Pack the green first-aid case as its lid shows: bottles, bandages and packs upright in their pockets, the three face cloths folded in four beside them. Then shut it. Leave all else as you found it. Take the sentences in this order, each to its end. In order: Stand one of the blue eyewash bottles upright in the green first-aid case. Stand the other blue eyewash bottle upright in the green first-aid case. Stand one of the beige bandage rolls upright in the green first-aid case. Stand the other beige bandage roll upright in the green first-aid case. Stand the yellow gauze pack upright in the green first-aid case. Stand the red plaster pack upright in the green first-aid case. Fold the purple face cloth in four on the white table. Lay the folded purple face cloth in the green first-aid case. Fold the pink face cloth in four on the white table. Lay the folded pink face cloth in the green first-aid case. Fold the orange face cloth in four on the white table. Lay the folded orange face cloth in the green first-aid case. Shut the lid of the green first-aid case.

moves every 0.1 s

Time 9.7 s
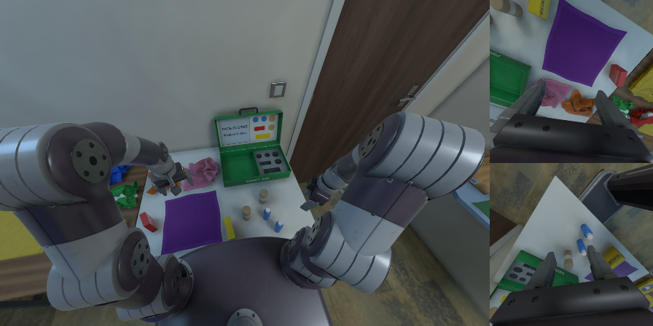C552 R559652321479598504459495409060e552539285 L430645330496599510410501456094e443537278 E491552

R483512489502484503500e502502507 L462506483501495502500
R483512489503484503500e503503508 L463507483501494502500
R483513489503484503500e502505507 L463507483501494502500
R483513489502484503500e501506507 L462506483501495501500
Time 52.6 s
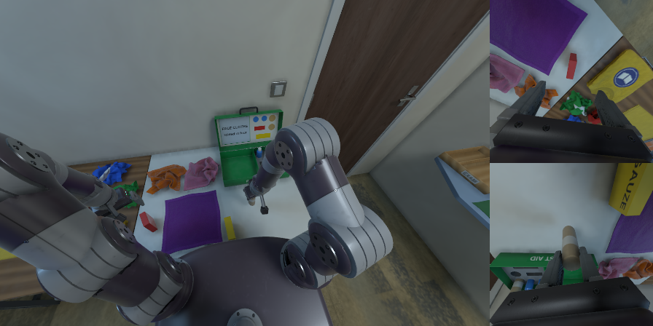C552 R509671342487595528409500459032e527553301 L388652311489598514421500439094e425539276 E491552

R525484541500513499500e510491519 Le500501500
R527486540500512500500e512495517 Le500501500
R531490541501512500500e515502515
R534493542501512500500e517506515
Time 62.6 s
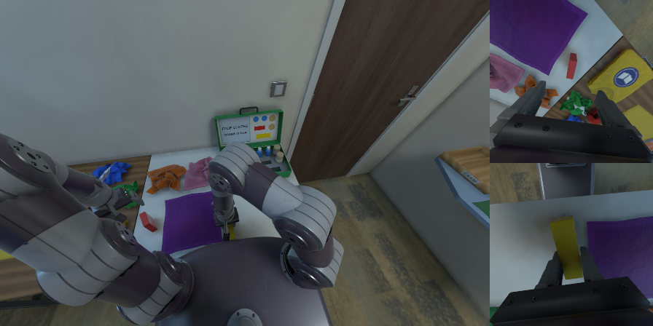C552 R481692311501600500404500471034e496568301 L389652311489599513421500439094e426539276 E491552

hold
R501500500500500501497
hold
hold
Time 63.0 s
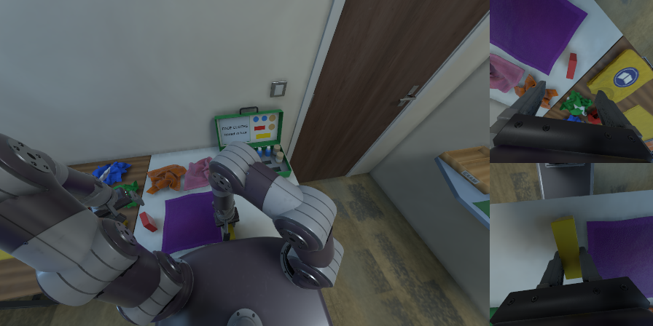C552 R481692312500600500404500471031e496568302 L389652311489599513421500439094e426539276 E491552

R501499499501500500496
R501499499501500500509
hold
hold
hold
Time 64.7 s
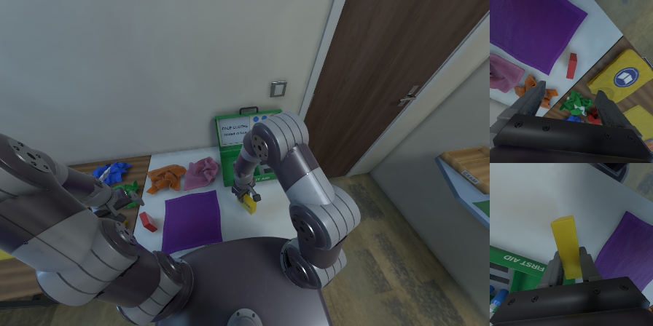C552 R500672339500600499432499427031e517555309 L388652311489599513421500439094e426539276 E491552

R523488528500483500500
R523489528501482499500
R523491528501482499500
R523495529500483500500
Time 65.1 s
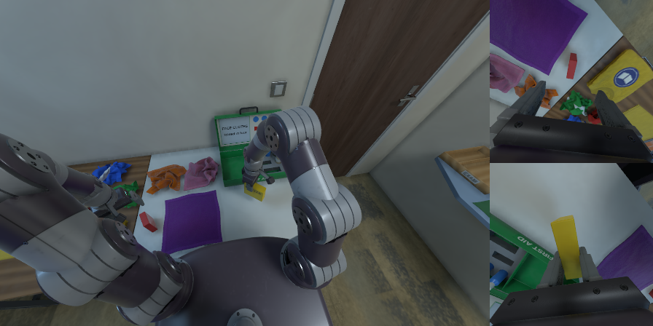C552 R511668352500600499456499410031e525555315 L388652311489599513421500439094e426539275 E491552

R524497530500483500500
R525498530501482500500
R525498530501482500500
R525498530501483500500
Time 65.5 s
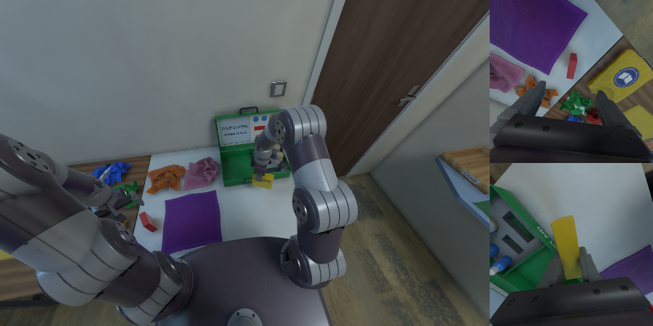C552 R520668364500600499478499403031e529557320 L388652311489599513421500439094e425539275 E491552

R525499530501483499500
R524498530501482499500
R524498530501482500500
R525499531501483500500
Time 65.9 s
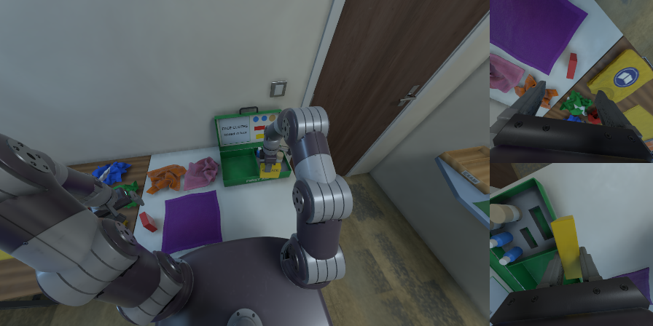C552 R530667377500600500504500400031e535562326 L388652311489599513421500439094e426539275 E491552

R524500531500484500500
R518503532500488500500
R511507532501493500500
R507512527
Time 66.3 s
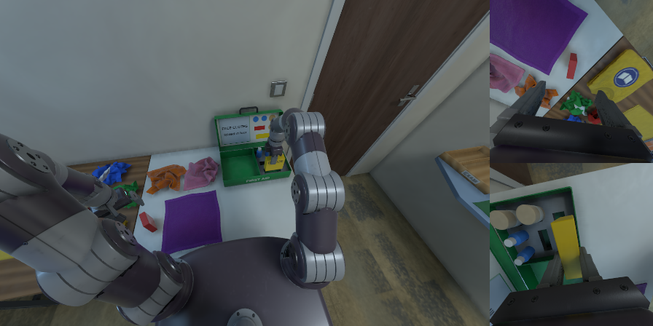C552 R536670391500600499519499402031e539571334 L388652311489598513421500439094e425539275 E491552

R504515521
R502517512
R501519504
R500519500
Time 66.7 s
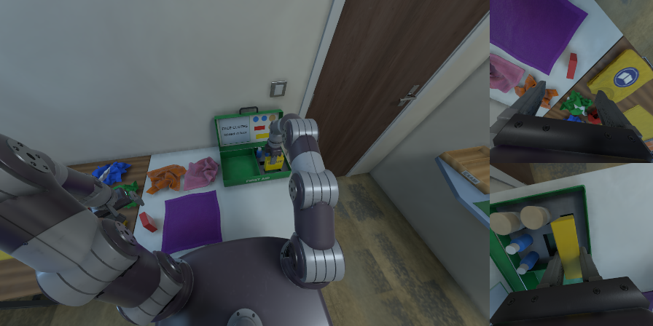C552 R537678395500600500519500402031e539580339 L388652311489599513421500439094e425539275 E491552

R500518499
R500511499
hold
hold
R501500499
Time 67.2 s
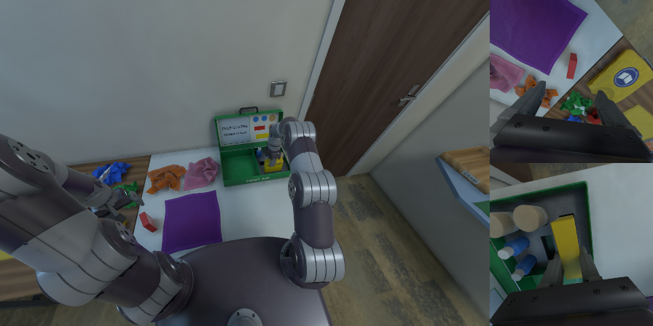C552 R537682395500600500519500402031e539583340 L388652311489599513421500439094e425539275 E491552

R501502499
R501503499
R501503499
R501503499
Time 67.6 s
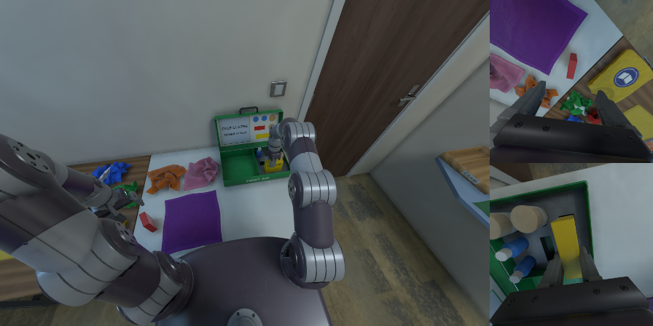C552 R537683395500600500519500402031e539584341 L388652311489599513421500439094e425539275 E491552

R500503499
R500505499
R500507499
R501508499
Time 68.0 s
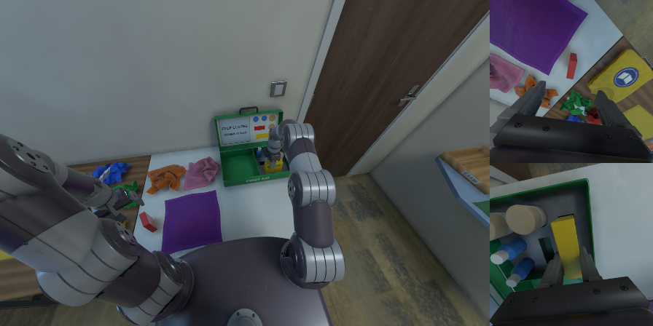C552 R537687395500600500519500402031e539586342 L388652311489599513421500439094e425539275 E491552

R501509499
R501509499
R500508499
hold
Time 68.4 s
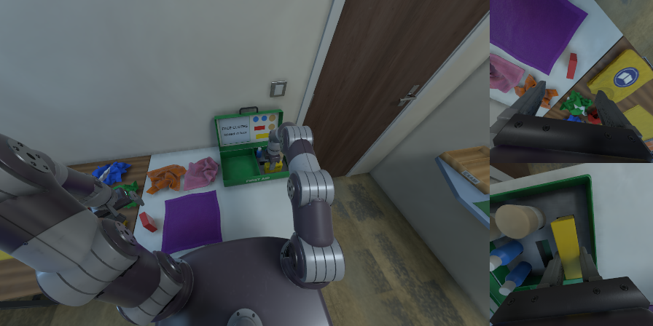C552 R537690395500600500519500402031e539589342 L388652311489599513421500439094e425539275 E491552

hold
hold
hold
R501499499500500500514
hold
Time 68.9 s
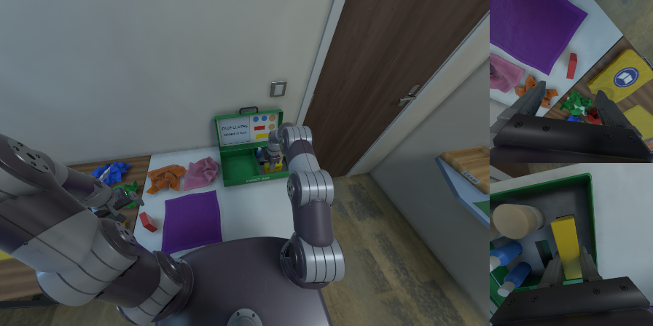C552 R537691395500600500519500402040e539589342 L388652311489599513421500439094e425539275 E491552

hold
hold
hold
hold
R500485500 L500504500502500501460
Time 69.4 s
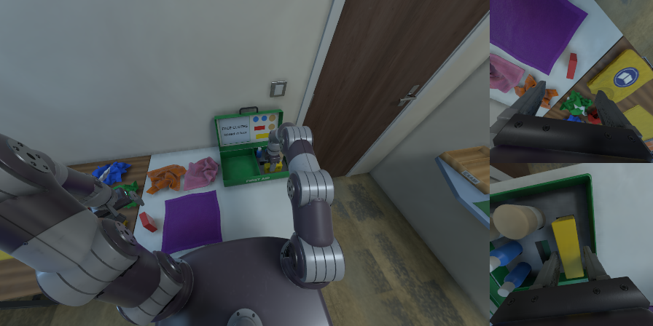C552 R537691395500600500519500402045e539589342 L388652311489599513421500439094e425539275 E491552

R500471500 L499508501503500502460
R501465498500501500500 L499510501503500502460
R503467495500503500500 L499510501503500502486
R507474489500509500500 L499510501503500502500
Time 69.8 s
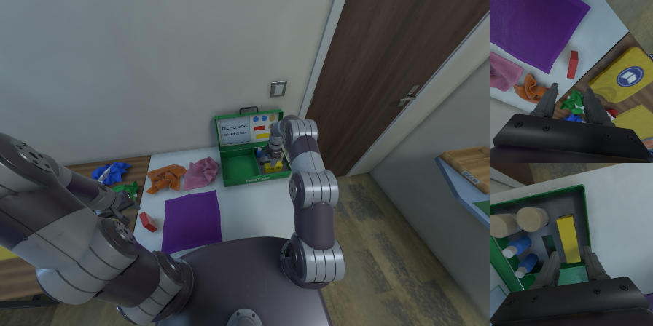C552 R538677395500600500517500402045e540579339 L388656312486597518421500439050e423541277 E491552

R511481483500515500500 L500510501503500502500
R512486480500517500500 L500510502503499502500
R512488480499517500500 L499509501503499502500
R513488480499518500500 L499509501503500503500
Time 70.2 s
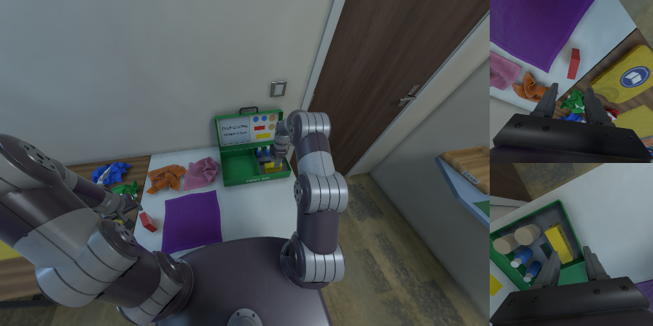C552 R543671387500600500493500400045e542570333 L387661313484596521422500438050e421544279 E491552

R513488480500518500500 L499509501503500503500
R513488480500517500500 L499509501503500502500
R513488480499517500500 L499510500503500502500
R512488480499517500500 L500511500503500502500
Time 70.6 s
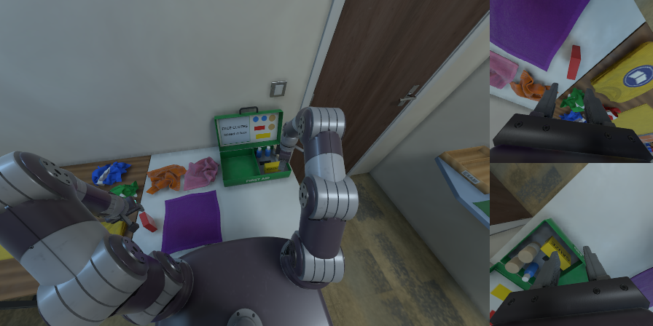C552 R548666379500600501467500406045e545562327 L386666314480595526421500438050e424550276 E491552

R512488481500517500500 L500510501503500502500
R511490481500517500500 L500510501
R509492482500517500500 L500509501502500501500
R507494483500517500500 L499508501
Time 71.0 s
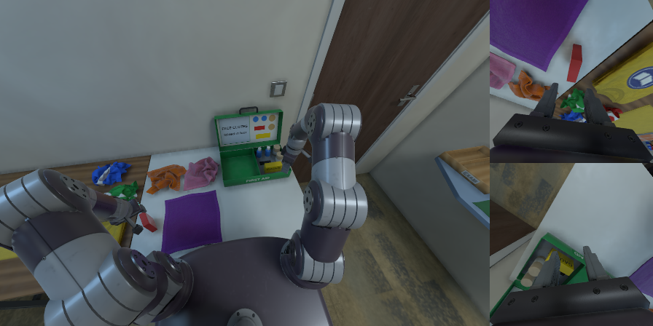C552 R553662371500600501444501417045e548556321 L386671315478593529421500438050e426557274 E491552

R506495483501517501500 L499507500
R506496483501517501500 L499507500
R507496483501517501500 L499506501501500501500
R506495483501517501500 L500506501
